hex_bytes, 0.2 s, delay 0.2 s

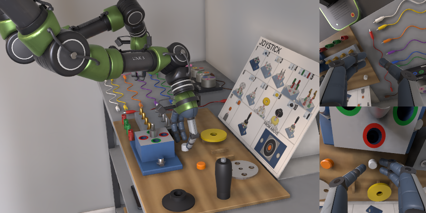R 41 560 1122, -3 100 7, -44 -8 89, 30, tips 0 -24 146, 12 23 147, -12 23 147. L -90 459 1441, -2 100 -7, 28 7 96, 29, tips 0 24 146, 12 -23 146, -12 -23 146. Base. Camera 601, -2 37 93, 100 6 0

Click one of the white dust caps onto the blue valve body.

7FE7FB820800800800C34800800800800800800800800800800800800800800800C41800800800800800800800800800800800800
